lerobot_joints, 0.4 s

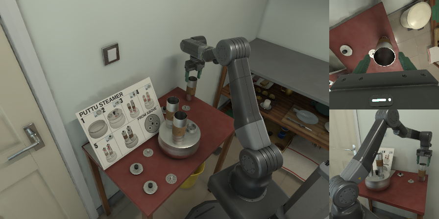R joints 5 51 52 0 77 -5, 699 -118 170, 0 0 -100, 0 -100 0, 76. Torso joints 457. Base. Camera -190 590 916, 64 -38 -67, -47 -88 4
{"j1.pos": 4.7, "j2.pos": 51.4, "j3.pos": 51.6, "j4.pos": 0.1, "j5.pos": 76.9, "j6.pos": -4.8, "grip.pos": 69, "t1.pos": 457.0, "forward.pos": 0.0, "left.pos": 0.0, "turn_left.pos": 0.0}

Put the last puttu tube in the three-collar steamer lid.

{"j1.pos": 4.7, "j2.pos": 52.2, "j3.pos": 52.9, "j4.pos": 0.1, "j5.pos": 74.8, "j6.pos": -4.8, "grip.pos": 69, "t1.pos": 457.0, "forward.pos": 0.0, "left.pos": -0.1, "turn_left.pos": 0.0}
